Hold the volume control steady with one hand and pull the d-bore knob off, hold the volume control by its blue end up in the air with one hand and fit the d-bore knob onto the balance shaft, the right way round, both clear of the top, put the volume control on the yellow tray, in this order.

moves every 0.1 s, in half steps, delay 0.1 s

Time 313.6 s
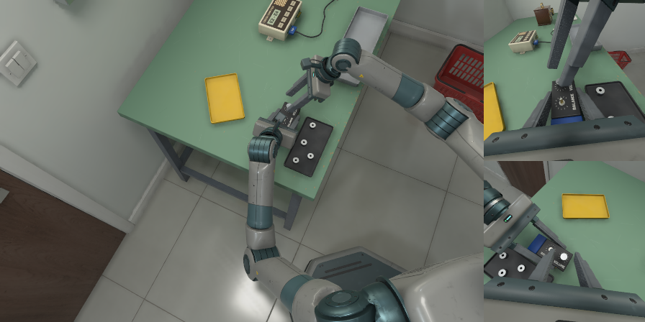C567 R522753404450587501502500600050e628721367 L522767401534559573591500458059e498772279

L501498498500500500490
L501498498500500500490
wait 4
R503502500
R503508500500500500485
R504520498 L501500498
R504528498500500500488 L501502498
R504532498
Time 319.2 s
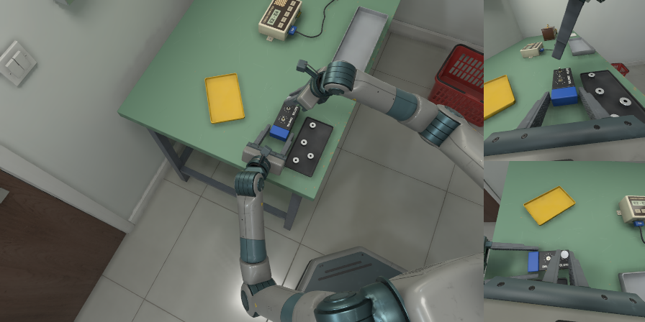C567 R522749405461587531560499580019e624725364 L515767386538543582591500458073e496778256

L503498500502500501460
L503498500500500500460
L503498500500500500490
L503498500500500500490
L503498500500500500490
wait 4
R500490497500504500500 L501490498
R494482498500508500500 L500482500500498500500
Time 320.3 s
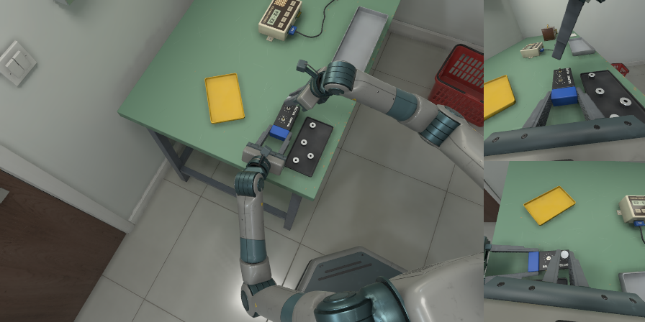C567 R522749405461587531560499580019e624725364 L515767386538543582591500458059e496778256

R487464497500516500500 L493464502500494500500
R480448496500524500500 L489446504500490500500
R473428495500534500500e448440506 L485426506503486500500
R465414494502540501500e440410512 L482412509503484500500
R461408493502546501500e439388514 L480406512503480500500
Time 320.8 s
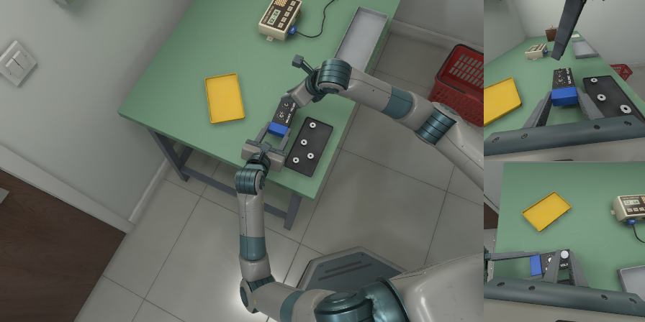C567 R519742404464587535569500572019e618720364 L513760386534544583593499462059e495777259

R460408492500550500500e431372507 L477406512501480498500
R460416492500552500500e429372498 L477410512501478498500
R461426491500552500500e422374487 L476416513501480498500
R462440489502552501500e427384478 L477428512503480500500
R464454490502550501500e422392468 L478438513503480500500
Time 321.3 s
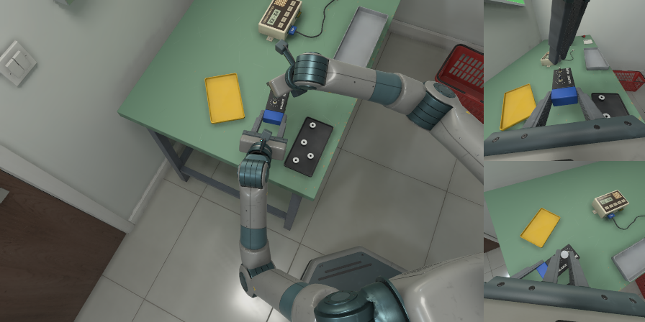C567 R510726403478587544589499545019e605696365 L508743389523543587597499475059e495774270

R466470490502548501500e426410461 L480452512502480501500
R471484491502544501500e428432455 L483462511500482500500e505492531
R478494492502536501500 L485472508500484500500e511492527
R485502493502528501500 L489480507e512496520
R491506495500518500500 L495488503503492500500e510500513
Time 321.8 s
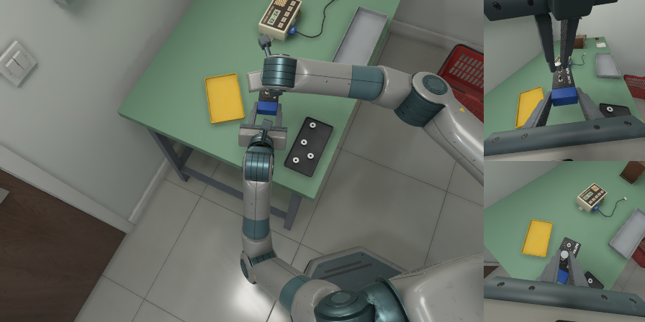C567 R503720402493587550599499515019e591679358 L504734392511543590599499488059e496771279

R497506497 Le505500507
R500506497 L500496500502498501500
hold
hold
hold
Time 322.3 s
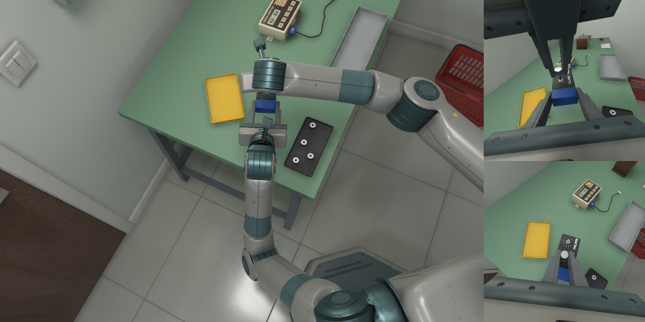C567 R502722401498587550600499507019e587679355 L503733392508543590600499492059e497771280

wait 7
R504500498
R504502498499500502500
R504504498
R504504498
R504504498
